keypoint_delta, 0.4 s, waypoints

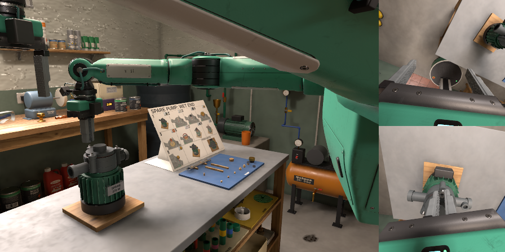R -317 214 816, -1 100 0, 31 1 95, 12. L -293 40 451, 0 100 0, 34 0 94, 110. Base. Camera 1265, 0 21 98, 100 1 0

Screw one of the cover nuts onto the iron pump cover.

R503502499504500511497500490 L500500500500500500500500500 B500500500
